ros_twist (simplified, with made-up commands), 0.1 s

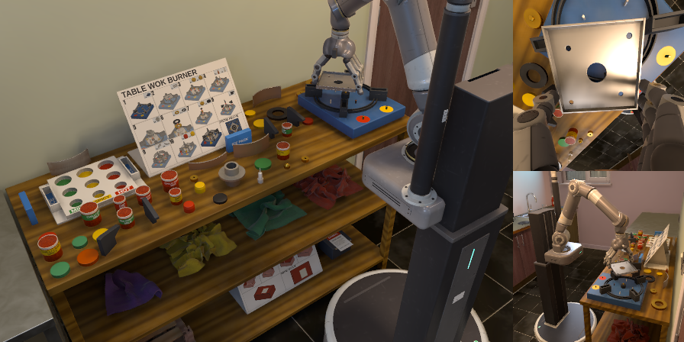R 555 -55 175, 0 0 -100, -81 -59 0, 139, tips 0 -82 177, 30 77 180, 0 80 179, -30 95 177. Base. Camera -712 1004 1010, 70 -39 -60, -51 -86 -4

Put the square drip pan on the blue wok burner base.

twist: {linear: {x: 0.000, y: 0.000, z: 0.000}, angular: {x: 0.00, y: 0.00, z: 0.00}}
gripper: {position: 0.124}
thumb: {thumb_x: 0.000, thumb_y: 0.000, thumb_z: 0.000}
index: {index_x: 0.000, index_y: 0.000, index_z: 0.000}
middle: {middle_x: 0.000, middle_y: 0.000, middle_z: 0.000}
ring: {ring_x: 0.000, ring_y: 0.000, ring_z: 0.000}
cmd_vel: {linear: {x: 0.114, y: 0.000}, angular: {z: 0.00}}
